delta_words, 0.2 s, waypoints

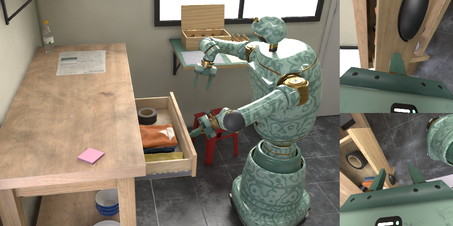R 180 824 1751, -20 97 -10, 98 21 4, 60. L 109 958 1470, -88 45 -15, 44 90 6, 0. Base. Camera 1737, 1 49 87, 100 -1 0

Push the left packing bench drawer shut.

R left 1 tipaway 0 L left 20 down 1 near 4 tipleft 2 B500500500
